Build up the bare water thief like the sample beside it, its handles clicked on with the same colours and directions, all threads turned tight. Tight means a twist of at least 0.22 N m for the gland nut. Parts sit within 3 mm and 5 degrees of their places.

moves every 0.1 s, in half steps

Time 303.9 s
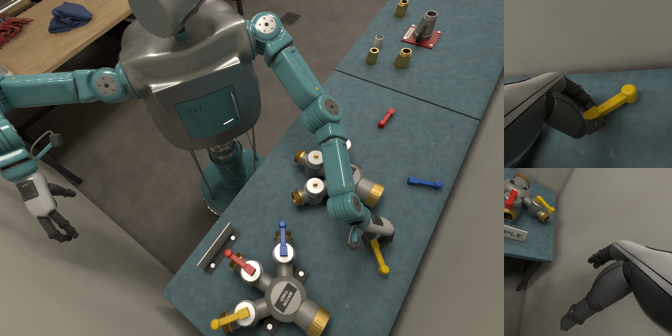C560 R369644307500600500533500406096t515488623i521606624m504606625e311608382 L568713299503597475401500488016t516469624i523437625m506438625e535657381

L477432526500524500500e568498554
L468434538500534500500
L456438551500546500500
L441442565500558502500
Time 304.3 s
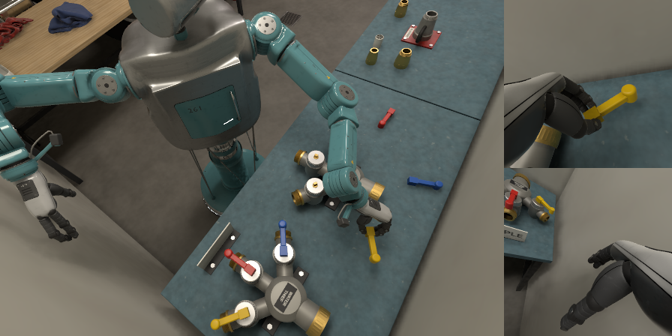C560 R369644307500600500533500406096t515488623i521606624m504606625e311608382 L561698306498597474401501511016t516469624i523437625m506438625e549657394

L433450575500568502500
L429458578500572502500e563480594
L429466578502572500500
L429472576502572502500t501478492
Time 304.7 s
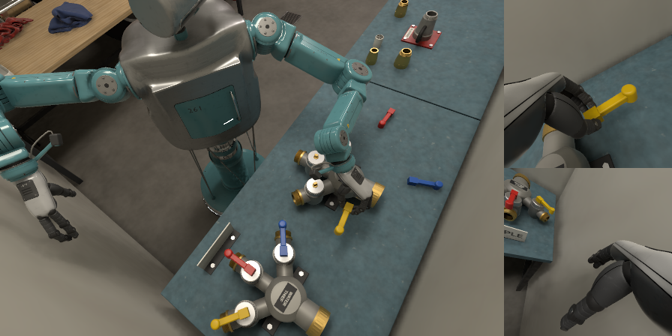C560 R369644307500600500533500406096t515488623i521606624m504606625e311608382 L546689322486597478418501557016t516469624i523437625m506438625e562654414

L429478576500572502500
L429482574500570502500
L437488566500562502500
L450496550500548502500
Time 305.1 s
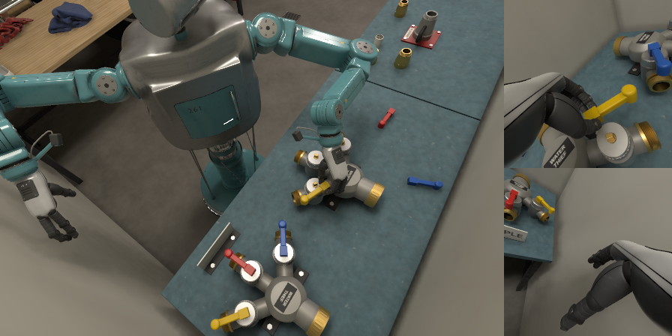C560 R369644307500600500533500406096t515488623i521606624m504606625e311608382 L533685336479597487450501586016t515469624i523437625m506438625e568649429

L470500529500530502500
L488500511500514502500
hold
L500500500
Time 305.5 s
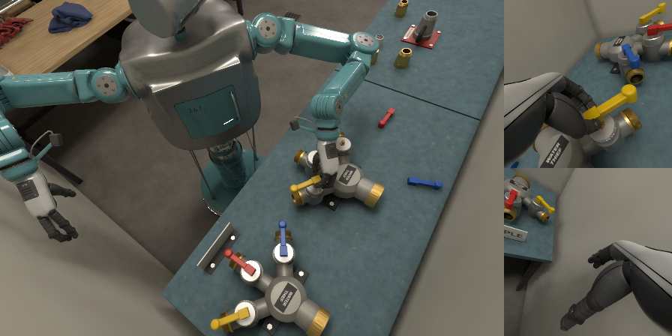C560 R369644307500600500533500406096t515488623i521606624m504606625e311608382 L528685342476597491467500594016t515469624i523437625m506438625e568647433

hold
L500502500t500478492
L500508500
L498514502500502500500
L498516502
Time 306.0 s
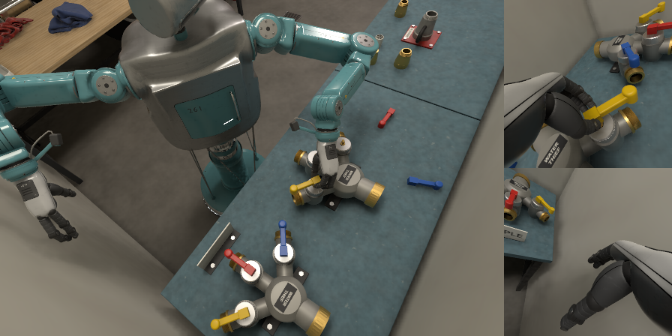C560 R369644307500600500533500406096t515488623i521606624m504606625e311608382 L528686342476597491467500594016t514469624i523437625m506438625e568647433

L500518500
L500518500
L500518500
L500512500
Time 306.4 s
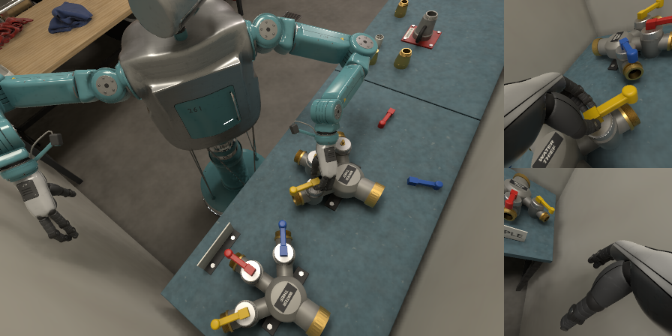C560 R369644307500600500533500406096t515488623i521606624m504606625e311608382 L528690342476597491468500595016t514469624i523437625m506438625e568649434

hold
hold
L500510500t501474490i499512496m500514494
L500516500t503468486i498516494m500517492
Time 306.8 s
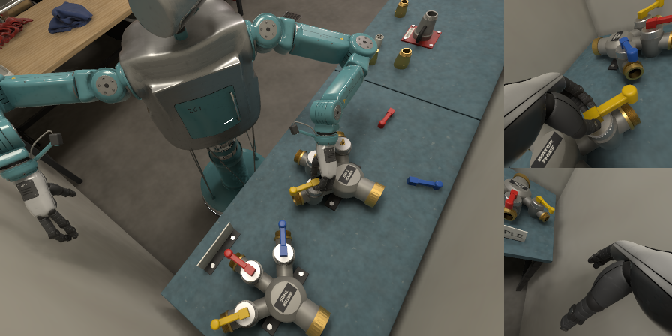C560 R369644307500600500533500406096t515488623i521606624m504606625e311608382 L528690342476597491468501595016t514469624i523437625m506438625e568649434

L500522502t503467485
L500528502
L500530502t505466485
L500532500
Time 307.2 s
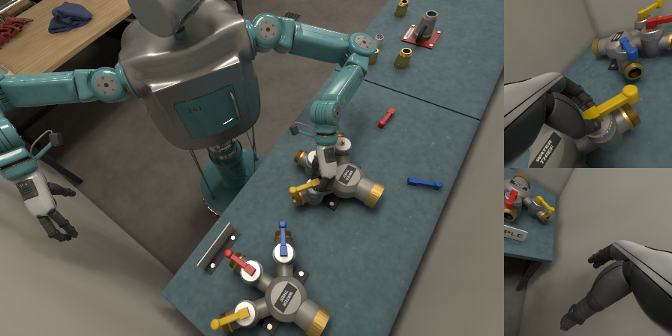C560 R369644308500600500533500406096t515488623i521606624m504606625e311608382 L528691342476596490468502595015t515469624i523438624m508438624e568649434

hold
hold
L498516502
L498502502e501492496
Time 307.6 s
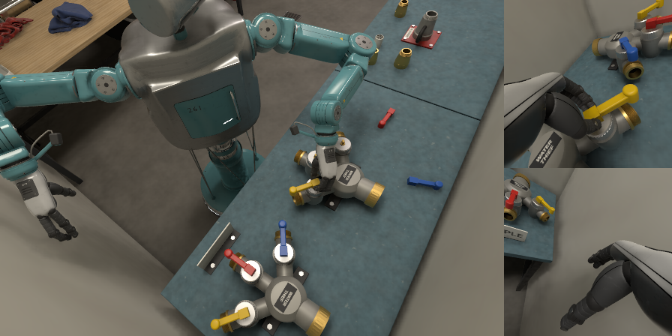C560 R369644308500600500533500406096t515488623i521606624m504606625e311608382 L528691342476596490468502595016t516468624i523438624m508438624e568649434

L498494500
L498488500
L498488500
hold
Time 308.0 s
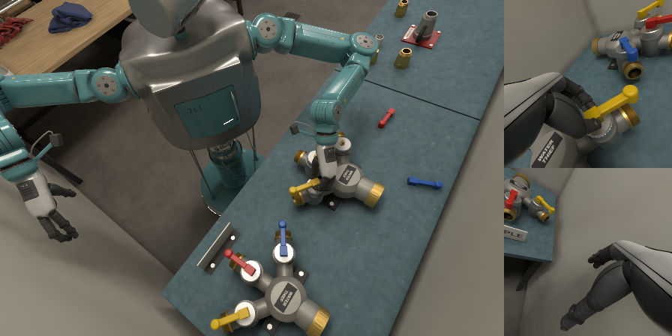C560 R369644307500600500533500406096t515488623i521606624m504606625e311608382 L528690342476597492468500595016t515468624i523438625m508438625e568648433

hold
hold
L500498500500498500500t503469486i498514495m497515493
L500504500t501485495i499507498m498507497
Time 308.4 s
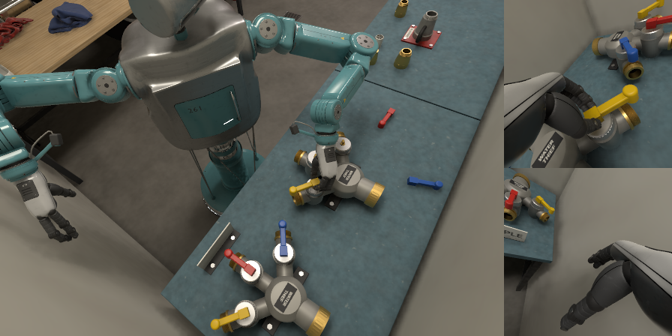C560 R369644307500600500533500406096t515488623i521606624m504606625e311608382 L528690342476597491467500594016t515468624i523438625m508438625e568648433

Lt500501500i500499500m501500500
Lm501499500
Lt500501500i500498500m501498500
Lt500501500i500498500m501498500
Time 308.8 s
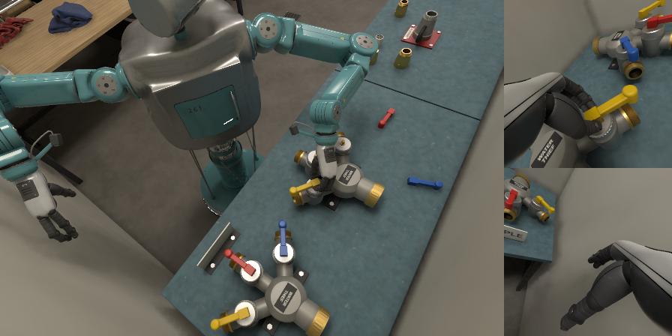C560 R369644307500600500533500406096t515488623i521606624m504606625e311608382 L528690342476597491467500594020t515471624i523436625m508436625e568648433

Lt500503500i500496500m501496500
Lt500508500i500493500m500493500
Lt500507500i501494500m498495500
Lt500504500i501497500m498497500
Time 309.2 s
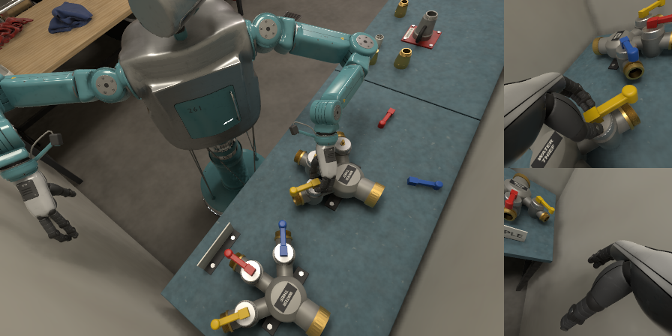C560 R369644307500600500533500406096t515488623i521606624m504606625e311608382 L528690342476597491467500594033t515477624i523429625m508429625e568648433

L500494500t500502500i501498500m499498500
L502474500t500504500i500496500m499496500
L517458502502504498500
L559466507504514489500
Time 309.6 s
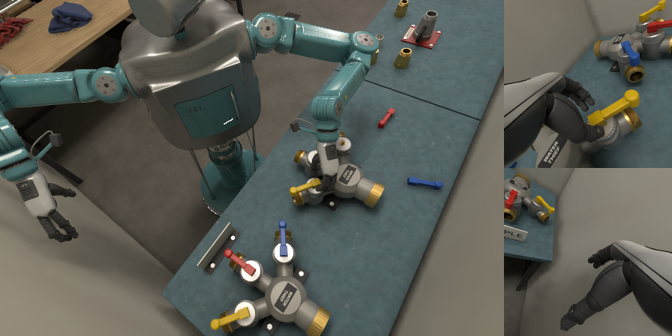C560 R369644307500600500533500406096t515488623i521606624m504606625e311608382 L528687342476597491467500594039t515480624i524426625m507427625e569646433

L601484510506522482500m500499500
L620500514505528478500
L622510515505528476500
L620518516503528477500
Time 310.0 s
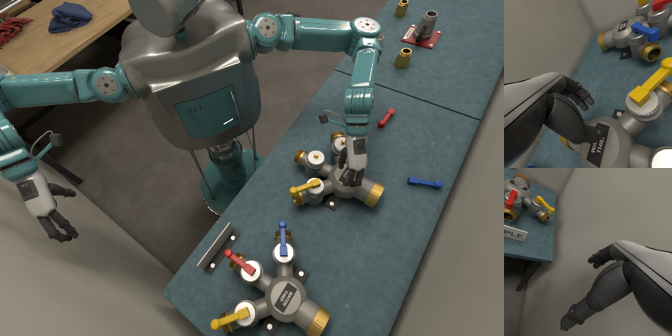C560 R369644307500600500533500406096t515488623i521606624m504606625e311608382 L552685345490599499485500599042t515482624i524425625m506425625e570639441

L620522514501528477500
L620526516501530475500
L619528516501530475500
L619532516499528476500
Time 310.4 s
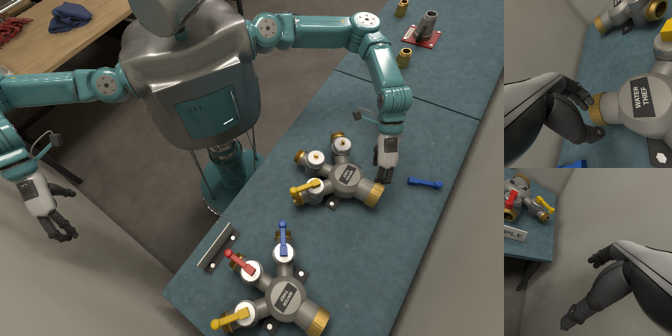C560 R369644307500600500533500406096t515488623i521606624m504606625e311608382 L578690348506600500506500600042t515482624i524425625m506425625e570638444

L616536515497528476500
L614542515497528476500
L604546515497524478500
L579546513496518484500
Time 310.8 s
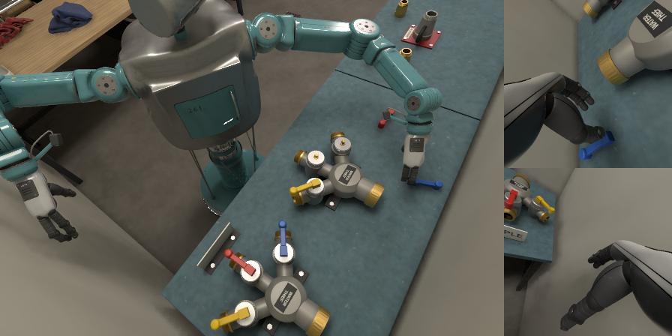C560 R369644307500600500533500406096t515488623i521606624m504606625e311608382 L602698351520598495525500597042t515482624i524425625m506425625e570642440

L549540509497512488500
L521524503
L506508501
hold
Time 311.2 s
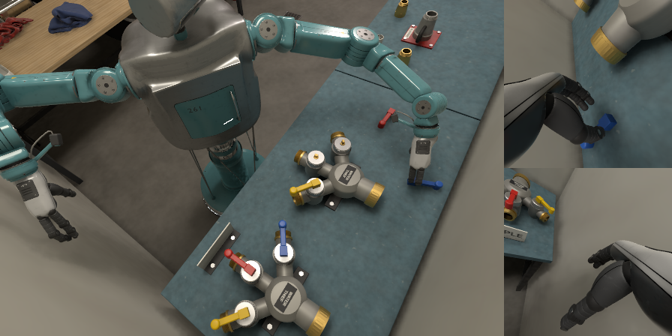C560 R369644307500600500533500406096t515488623i521606624m504606625e311608382 L609704352525597492530500595042t515482624i524425625m506425625e569645437

hold
L505518497t500498500m500501500
L511536493t500495500i500504500m500505500e497512478
L511544493t500495500
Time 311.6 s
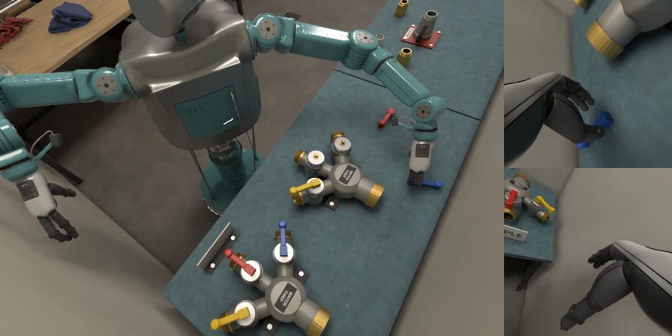C560 R369644307500600500533500406096t515488623i521606624m504606625e311608382 L610708351525597492530500596037t515479624i524426625m506428625e569647435

L511542495500502500500t500495500i500504500m500505500
L507536496t500496500i500504500m500505500
L508526498t500496500i500504500m500505500
L504514499t500496500i500504500m500505500
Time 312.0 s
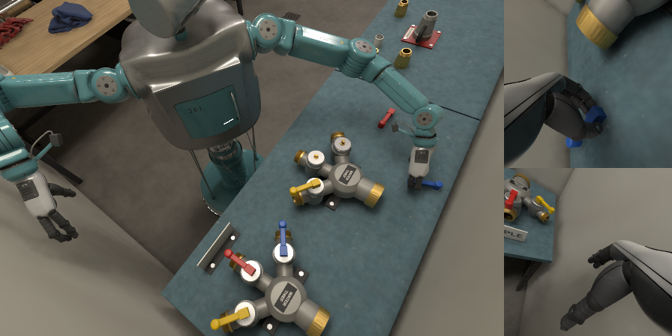C560 R369644307500600500533500406096t515488623i521606624m504606625e311608382 L612715351524597492530500595027t515474624i524431625m506434625e567651430

Lt500496500i500504500m500505500
Lt500496500i500504500m500505500
Lt500495500i500504500m500505500
Lt500501500i500504501m500500499
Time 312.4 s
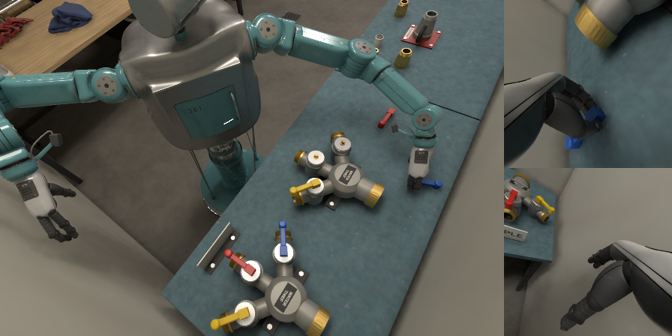C560 R369644307500600500533500406096t515488623i521606624m504606625e311608382 L612715351525597492531500595020t515471625i524436625m506438626e567651430

Li500504500
Lt500498499i500501500m500502499
Lt501487497i500503499m500506499
Lt502478494i499506498m500510497
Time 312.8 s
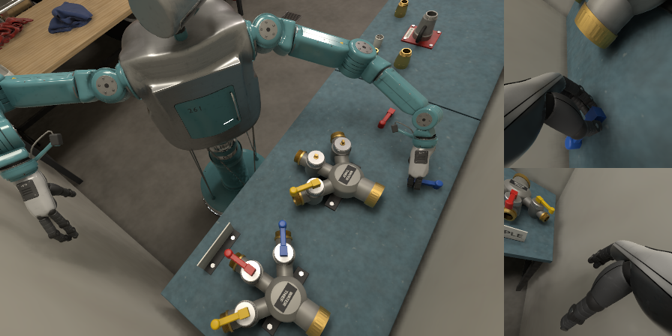C560 R369644307500600500533500406096t515488623i521606624m504606625e311608382 L612715351525597492530500595018t515471624i524437626m506438625e567651430

L500486500500498500500t502474491i498510496m499512495
L497458503500496500500i498511496
L485436507502484500500m499513494
L467428516502466500500t502477492
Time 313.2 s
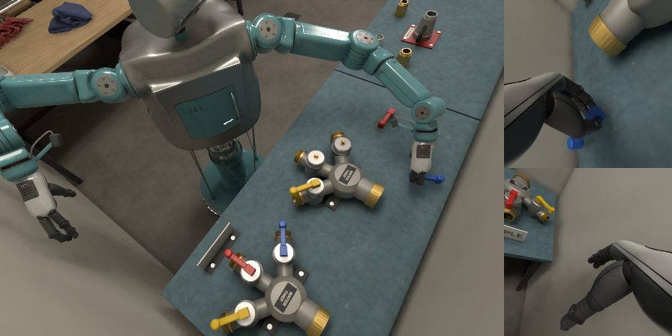C560 R369644307500600500533500406096t515488623i521606624m504606625e311608382 L610706352526597495522499597016t515469624i523437625m506438625e569647435

L452432523500452500500
L443444527498446500500
L440458526498444502500
L436464527498442502500
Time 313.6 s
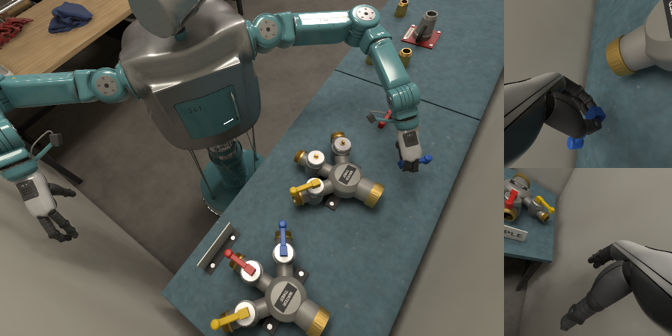C560 R369644307500600500533500406096t515488623i521606624m504606625e311608382 L600696357526596504489499599016t515469624i523437625m507438625e570636449

L433468530500436502500
L431470530500430500500
L431472532498428500500
L431474532498428500500
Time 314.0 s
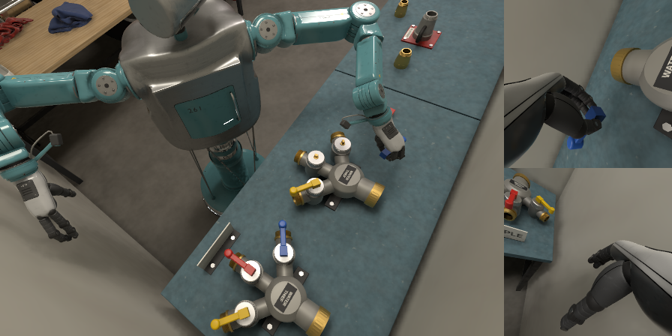C560 R369644307500600500533500406096t515488623i521606624m504606625e311608382 L584689366521597516439500579016t515469624i523437625m507438625e570634450

L431478532500428500500
L429482532500428500500
L430486534502428502500e498534439
L439490530502438502500e496520439
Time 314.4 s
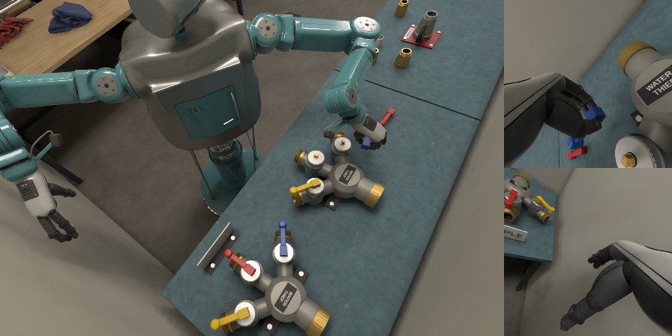C560 R369644307500600500533500406096t515488623i521606624m504606625e311608382 L571686372512597522411500545016t515469624i523437625m507438625e570640441

L453492519502456502500e501486451
L464496514502468502500e505456460
L473498514502470502500e507438468
L474498514502472502500e503442469
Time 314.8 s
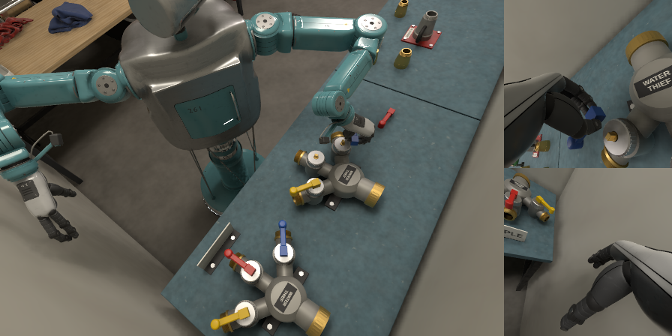C560 R369644307500600500533500406096t515488623i521606624m504606625e311608382 L562684376504597525401500516016t515469624i523437625m507438625e571633432

L473498514500470500500e499448467
L469500517500468500500e497454468
L474502514502472500500e495470470
L487502507502484502500e496488482
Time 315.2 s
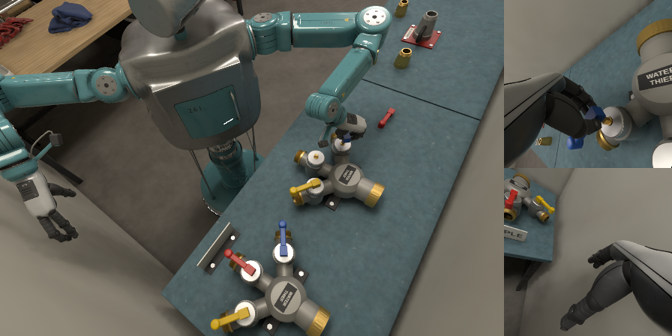C560 R369644307500600500533500406096t515488623i521606624m504606625e311608382 L557684379500597526400500498016t515469624i523437625m507438625e570624426

L497500503e499494496
hold
hold
L496508501500504500500m499514493
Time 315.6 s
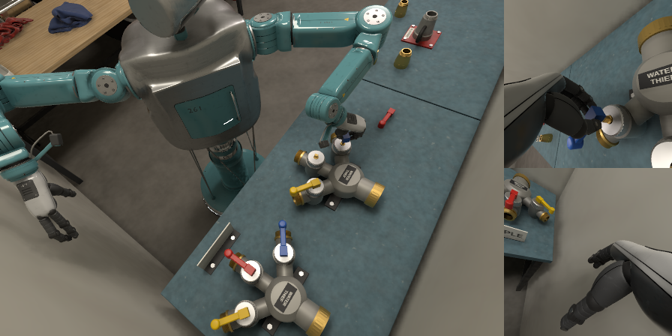C560 R369644307500600500533500406096t515488623i521606624m504606625e311608382 L556685380498596526400500496016t515469624i523437625m507438625e570624426

L494516501500506500500
L496518501e499494494
L498516500e499492494
L500518500e499498496
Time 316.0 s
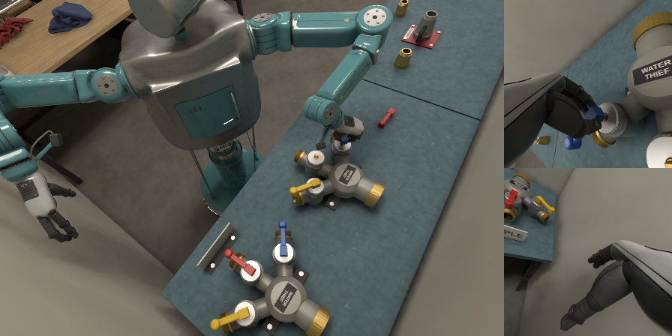C560 R369644307500600500533500406096t515488623i521606624m504606625e311608382 L555688380499596526400500498016t516469624i523438625m506439625e570623425

L500520500
L500514500
hold
hold
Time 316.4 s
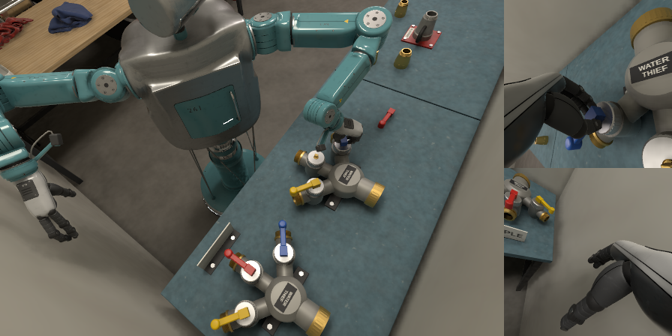C560 R369644307500600500533500406096t515488623i521606624m504606625e311608382 L555690380499596526400500498016t516469624i523438625m506439625e570624424

L500510500t503468486i498515494m499518491
L500516500t503466485i498516494m499519491
L500522500i498516494
L500526500m497519491
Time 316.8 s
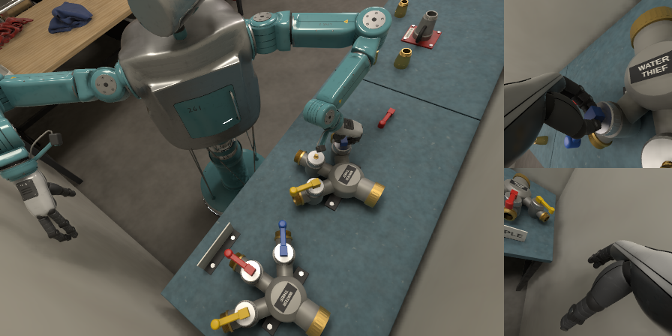C560 R369644308500600500533500406096t515488623i521606624m504606625e311608382 L556691380500597526400500498015t515469624i524439625m509439624e570624424

L498528500t505465484m496517492
L498532500
hold
hold
hold
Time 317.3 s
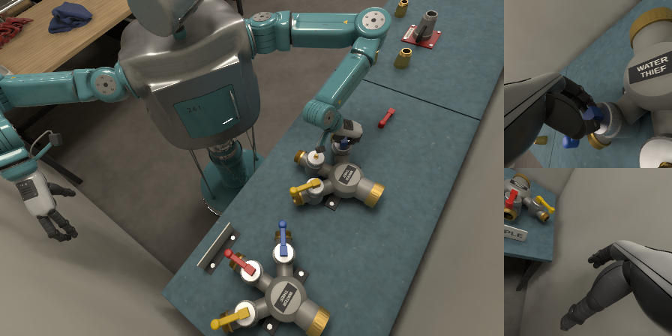C560 R369644308500600500533500406096t515488623i521606624m504606625e311608382 L556691380500597526400501497015t513469624i524438625m506438624e570624424

L500516502
L500502502500502502500
L498498502500506502500
L498496502500510500500
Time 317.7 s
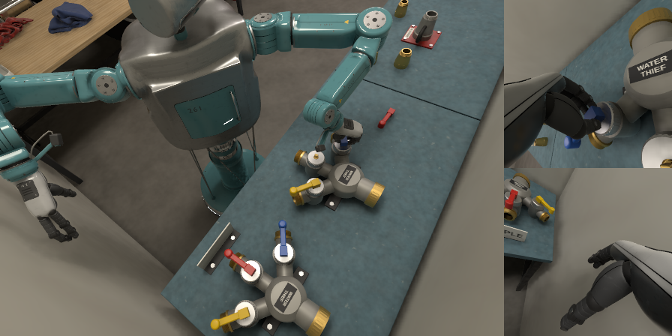C560 R369644307500600500533500406096t515488623i521606624m504606625e311608382 L555691380500597526400500500016t515469624i524438625m506438625e570624424

L498492500500508500500
L500488500
hold
hold
hold
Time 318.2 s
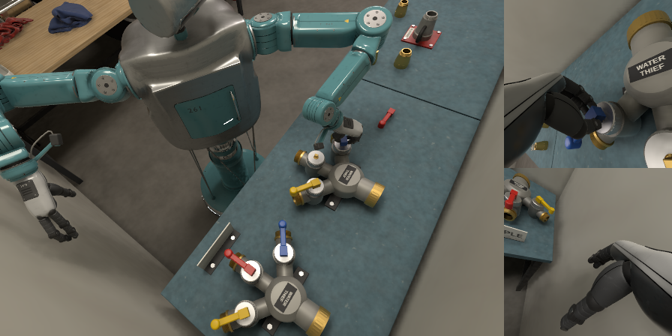C560 R369644307500600500533500406096t515488623i521606624m504606625e311608382 L555690380500596526400500503016t516469624i524438625m507439625e570624425

L500500500t501481494i498508497m499509496
L500504500500498500500t499500500i500501500m500501500
Lt500501500i500499500m500499500
Lt500501500i500498500m500498500
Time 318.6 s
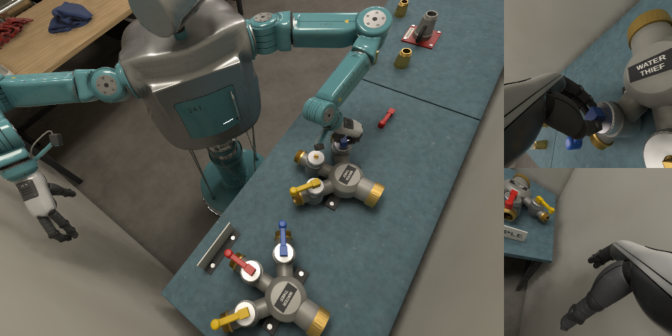C560 R369644307500600500533500406096t515488623i521606624m504606625e311608382 L555690380500597526400500502020t515472625i524436625m507437625e570624425

Lt500501500i500498500m500498500
Lt500502500i500498500m500498500
Lt500507500i500493500m500492500
Li500493500m500493500
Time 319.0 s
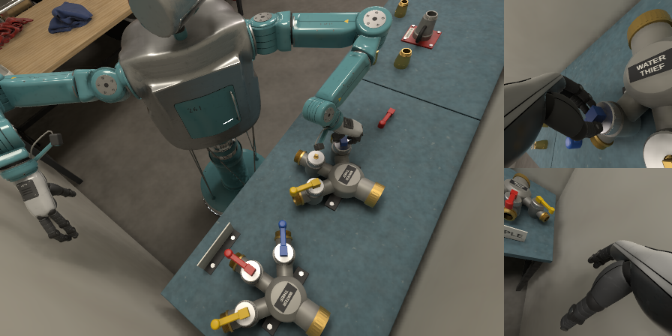C560 R369644307500600500533500406096t515488623i521606624m504606625e311608382 L555690380500596526400500502029t515476625i524431625m507432625e570624425

Lt500504500i500496500
Li500499500
L500496500t500502500i500498500m500498500
L503474503t500504500i500496500m500496500
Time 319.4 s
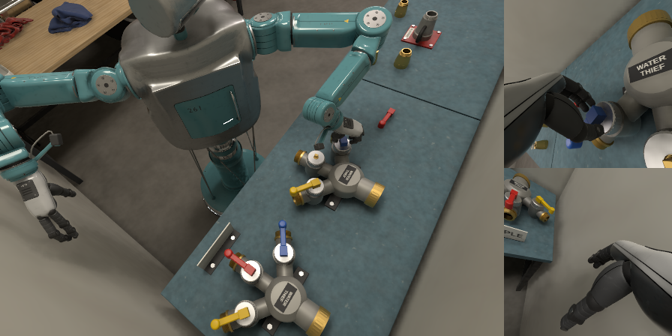C560 R369644307500600500533500406096t515488623i521606624m504606625e311608382 L555689380500596526400500502036t515479625i524428625m507428626e570624425

L515458513498504498500
L551468542494518499500
L586488571488530501500
L602506588486534503500
